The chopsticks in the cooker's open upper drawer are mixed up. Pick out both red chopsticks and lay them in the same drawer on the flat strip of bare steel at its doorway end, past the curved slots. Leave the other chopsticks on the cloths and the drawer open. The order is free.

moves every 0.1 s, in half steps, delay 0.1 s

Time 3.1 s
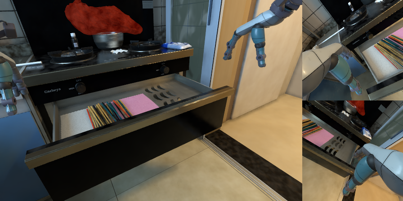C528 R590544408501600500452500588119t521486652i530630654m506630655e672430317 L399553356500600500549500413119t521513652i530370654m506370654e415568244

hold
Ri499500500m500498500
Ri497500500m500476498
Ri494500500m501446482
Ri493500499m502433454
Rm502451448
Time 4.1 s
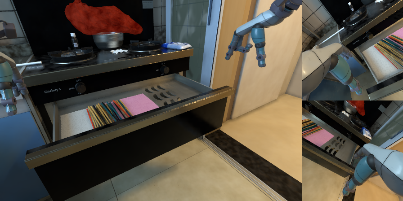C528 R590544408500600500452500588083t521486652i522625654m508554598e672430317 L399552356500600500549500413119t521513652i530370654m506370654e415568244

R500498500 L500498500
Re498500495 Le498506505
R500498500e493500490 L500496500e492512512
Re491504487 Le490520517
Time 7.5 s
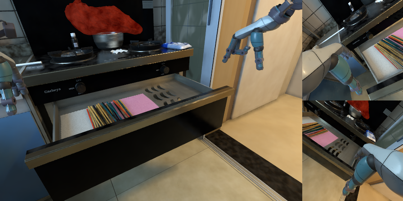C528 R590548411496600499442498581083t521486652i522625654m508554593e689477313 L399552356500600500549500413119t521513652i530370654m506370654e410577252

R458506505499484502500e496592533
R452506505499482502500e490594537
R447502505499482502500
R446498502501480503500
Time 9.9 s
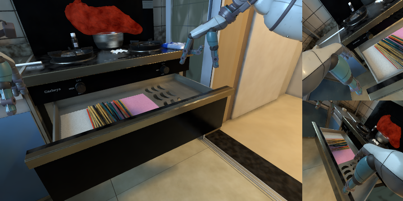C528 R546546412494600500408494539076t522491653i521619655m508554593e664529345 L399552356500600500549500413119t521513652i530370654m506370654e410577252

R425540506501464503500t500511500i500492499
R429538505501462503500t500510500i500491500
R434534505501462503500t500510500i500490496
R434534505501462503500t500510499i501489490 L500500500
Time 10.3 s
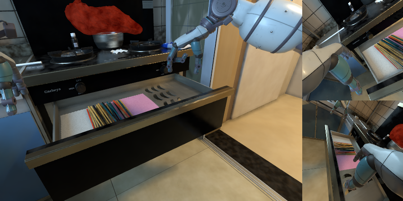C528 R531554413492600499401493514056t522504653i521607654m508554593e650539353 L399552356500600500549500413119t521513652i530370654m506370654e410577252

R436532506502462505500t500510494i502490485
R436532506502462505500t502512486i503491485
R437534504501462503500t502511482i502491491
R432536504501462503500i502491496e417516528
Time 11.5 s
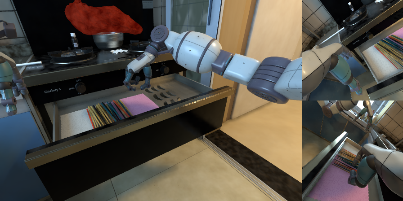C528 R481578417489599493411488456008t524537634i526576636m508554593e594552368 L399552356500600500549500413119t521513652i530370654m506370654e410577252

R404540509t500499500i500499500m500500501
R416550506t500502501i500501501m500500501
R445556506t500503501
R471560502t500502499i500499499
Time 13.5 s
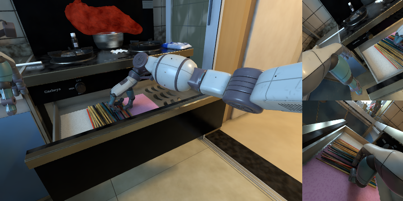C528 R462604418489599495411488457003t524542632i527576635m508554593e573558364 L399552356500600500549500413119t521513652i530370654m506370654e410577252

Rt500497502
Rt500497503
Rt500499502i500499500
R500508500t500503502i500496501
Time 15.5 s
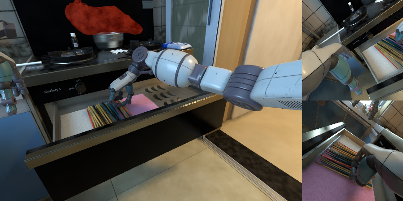C528 R462597418489599495411488457000t524547633i528568636m509555583e574556365 L399552356500600500549500413119t521513652i530370654m506370654e410577252

R500484500t501508496i501492495m500501497
R500492500
hold
hold
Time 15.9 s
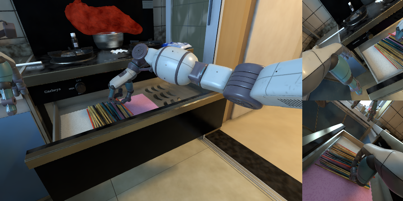C528 R462594418489599495411488457000t524547633i528568636m509556580e574555366 L399552356500600500549500413119t521513652i530370654m506370654e410577252

Rm500500499
R502500501
R517498510
R539496520
R565494536501502498500
R581494543e550486510
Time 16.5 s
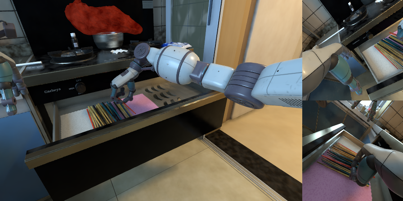C528 R466594420489599495411488456000t524547633i528568636m509556579e576555366 L399552356500600500549500413119t521513652i530370654m506370654e410577252

R591494550502502496500
R595496552503502493500
R595498552502504490500
R595500552503504488500
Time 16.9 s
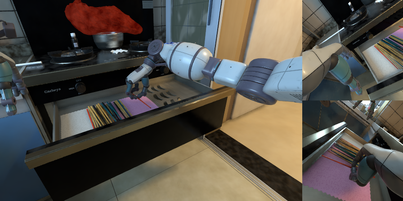C528 R484593430492600496410491458000t524547633i528568636m509556579e586552368 L399552356500600500549500413119t521513652i530370654m506370654e410577252

R597502553505504489500 L500500500
R595500552506504487500e542474508
R595500552506506487500e540472509
R595500552504506486500e534472507
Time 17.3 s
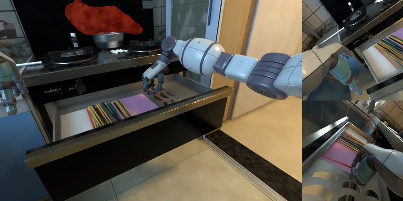C528 R504593440499600500408499460000t524547633i528568636m509556579e595548369 L399552356500600500549500413119t521513652i530370654m506370654e410578252

R594500549505504489500e529476504
R595500552505504489500e526476505
R595500552505504489500e522474505
R595500552504504491500e518474508
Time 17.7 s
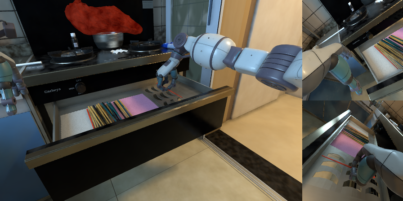C528 R523592451506600503407507464000t524547633i528568636m509556579e601543370 L399552356500600500549500413119t521513652i530370654m506370654e410577252

R590502549502502495500
R587508546502502496500
R570522539
R553538528
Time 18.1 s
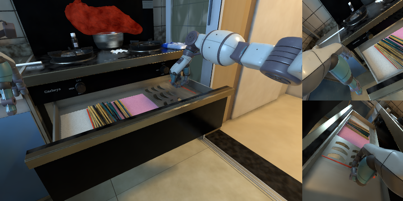C528 R542593461510599504407511466000t524547633i528568636m509556579e604539372 L399552356500600500549500413119t521513652i530370654m506370654e410578252

R530548516
R514548508
R503538503
R500526500
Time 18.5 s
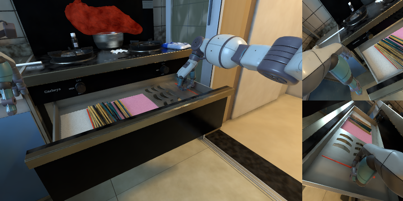C528 R550601465511599504407511466000t524547633i528568636m509556579e601539372 L399552356500600500549500413119t521513652i530370654m506370654e410577252

R500512500
R500504500501500498500
hold
hold
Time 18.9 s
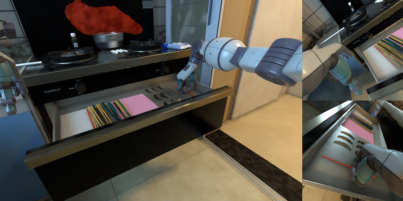C528 R550604465511599504407512466000t524547633i528568636m509556579e600540372 L399552356500600500549500413119t521513652i530370654m506370654e410577252

R500504500t501505498i501496498
R500502500t500501500i500500501
R500494500t500499500i500501500
R498486499
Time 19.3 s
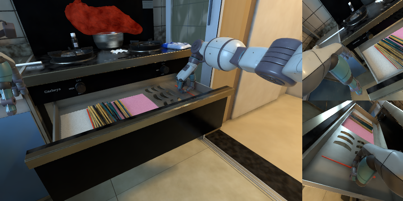C528 R550604465511599504407512466000t524547633i528568636m509556579e600540372 L399552356500600500549500413119t521513652i530370654m506370654e410577252

R490472493t500498500i500502500
R477458487t500496500i499505500m500499504
R462448478t500493500i499508500m500500507e520492500
R446444469t500490500i498510499m500500507
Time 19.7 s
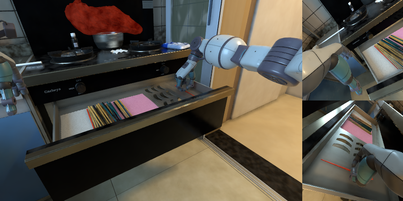C528 R548599464512599505407513466000t524544633i528570636m509555580e602539372 L399552356500600500549500413119t521513652i530370654m506370654e410577252

R433452454t500489502i498511500m500500507
R421464442500498500500t500489501i498511499m500499506
R413482436t500490501i498511500m500499505
R412492434500496500500t499490503i498511502m500500503e496518494
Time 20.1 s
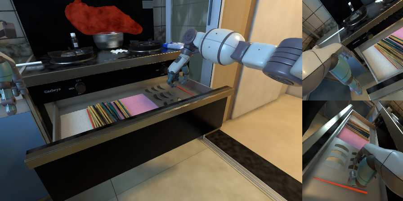C528 R535590455512599505407514466016t524532634i526583635m509555589e606540371 L399552356500600500549500413119t521513652i530370654m506370654e410577252

R412498432498496499500t497488510i498510508e491516496
R412496432499496497500t496488514i497509512m500500501e484514497
R411498429499496497500t499490514i498505512e477516498
R411496431501494498500t500495506
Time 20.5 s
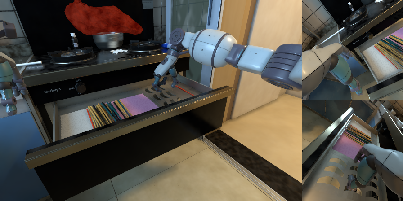C528 R517588442514599506408515464037t521518644i523597643m509555592e604544370 L399552356500600500549500413119t521513652i530370654m506370654e410578252

R412496432501494498500t497498502i499503504
R412498432501496498500t497501500i500503502
R412498432501496498500t500498500
R413498430501496498500t502501499e456508500
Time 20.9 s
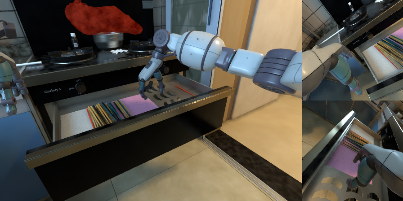C528 R499588428516598507410518461045t519513651i521602651m509554593e597547370 L399552356500600500549500413119t521513652i530370654m506370654e410577252

R413496430501494498500t501500500e452504500
R412496432501496498500e447504500
R411498431501496498500t499501500e442506498
R412498432501496498500t499500500e440506497
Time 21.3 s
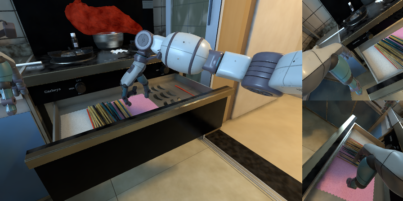C528 R481587414517598509412520458045t520513651i522602652m509554593e587548369 L399552356500600500549500413119t521513652i530370654m506370654e410577252

R412496432e438504496
R412496432500498500500
R418496434500498500500
R424502439
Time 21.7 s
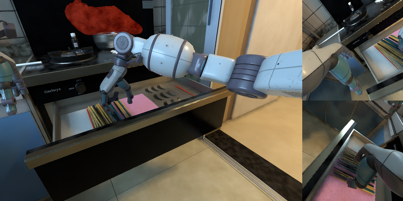C528 R463587400519598510413521456044t519514651i522602652m509554593e575549369 L399552356500600500549500413119t521513652i530370654m506370654e410577252

R442516454
R461532469
R482540485
R494534495
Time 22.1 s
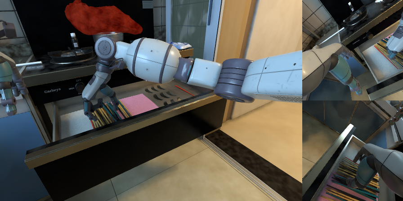C528 R451590390519598510413521456044t519514651i522602652m509554593e565551366 L399552356500600500549500413119t521513652i530370654m506370654e410577252

R498518499
R500506500
hold
hold
hold
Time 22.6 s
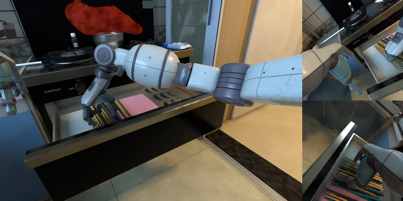C528 R450594390519598510413521456044t519514651i522602652m509554593e565554365 L399552356500600500549500413119t521513652i530370654m506370654e410577252

R496506498
R495510498500502500500
R496514498
R497512501
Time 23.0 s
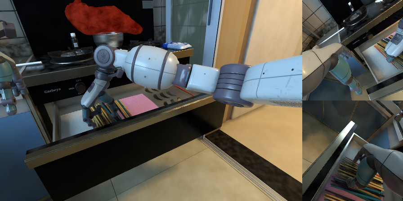C528 R449596389519598509413521456044t519514651i522602652m509554593e564554365 L399552356500600500549500413119t521513652i530370654m506370654e410577252

R500510500
R498508499
R496504498
R489502495
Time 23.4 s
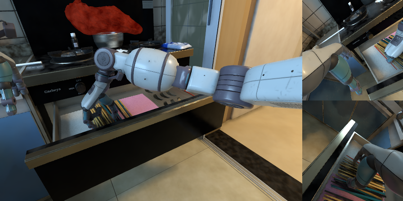C528 R449598389519598509413521456044t519514651i522602652m509554593e564555364 L399552356500600500549500413119t521513652i530370654m506370654e410577252

R483500490
R479500488e482494501
R475500487e480492500
R474500486
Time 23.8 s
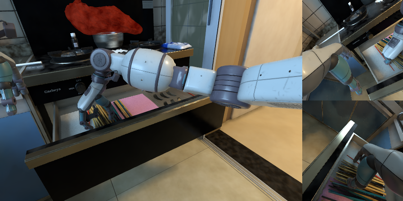C528 R446598388519598510412521456044t519514651i522602652m509554593e562555364 L399552356500600500549500413119t521513652i530370654m506370654e410577252

R473500483
R474500486
R477500487
R481500489
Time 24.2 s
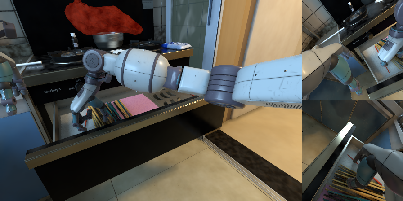C528 R440598384519598510413521456044t519514651i522602652m509554593e557554363 L399552356500600500549500413119t521513652i530370654m506370654e410577252

hold
hold
R500500500
hold
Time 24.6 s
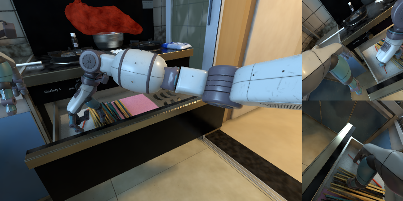C528 R438598383519598510413521456044t519514651i522602652m509554593e555554362 L399552356500600500549500413119t521513652i530370654m506370654e410577252

Rt502500499i500498497
R499492502500502500500t503503494i501495491
R496486505499506502500t504507487i502492486
R489488510499510502500t503510484i503491487
R484498515499512502500t502511488i502491492
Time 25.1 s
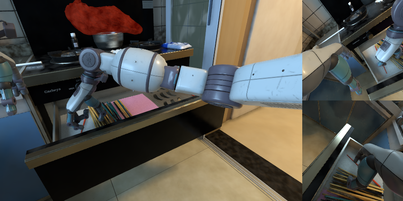C528 R438596384518598509411520459035t523519642i523594640m509554593e555554363 L399552356500600500549500413119t521513652i530370654m506370654e410577252

R480504520499514502500t501511494i502491497
R479504521499516502500t500509499i501490500
R479504521498518504500t500506500i501490500
R480504520500518504500t500504500i500495500
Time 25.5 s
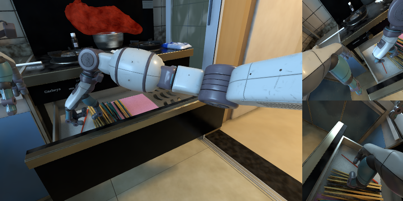C528 R434596388518598506407519468017t524532633i526583635m509554593e552553362 L399552356500600500549500413119t521513652i530370654m506370654e410577252

R480506520500518504500t500505500i501495500
R478506519500518504500t500507500
R478506519500518504500t500498499i500497499
R480506520501516503500t500497500i500499500
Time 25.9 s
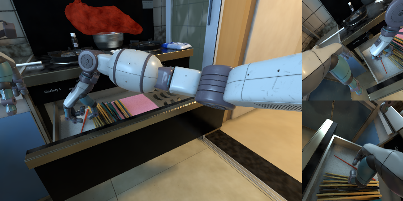C528 R429598392516599503403516480007t524538634i527577635m509554593e549553361 L399552356500600500549500413119t521513652i530370654m506370654e410577252

R480504520501514503500t500499500
R480506520499514502500t500503500
R481510518499510502500t500505500
R484514515501506503500t500501499i500498499
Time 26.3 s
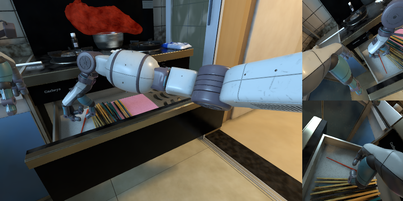C528 R425599396515599501402515490008t524537633i527576635m509554593e546553360 L399552356500600500549500413119t521513652i530370654m506370654e410577252

R490514508502504501500t501503498i501496498m500500498
R496512505t500502500i499500500m500500501
R497506501t500501500i500499500m500500499
Rt500501501i500502501m500500501
